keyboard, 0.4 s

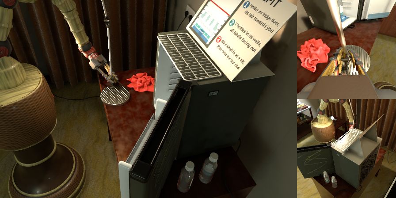R -178 929 1132, 66 48 -58, -64 -3 -76, 26. Base. Camera 1780, 3 69 72, 100 -5 0

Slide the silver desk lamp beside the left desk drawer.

> a22 w66 q2 x26
